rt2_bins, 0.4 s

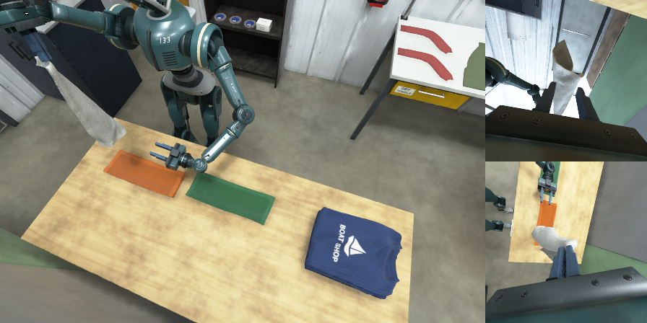R 480 -89 1470, 31 28 -91, 82 40 41, 3. L 474 115 1040, 4 -98 17, 100 4 0, 39. Base. Camera 835 686 1936, -43 -19 -88, -35 93 -3

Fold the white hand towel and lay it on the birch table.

0 127 128 130 111 114 179 251 128 127 123 126 128 127 165 128 128 128
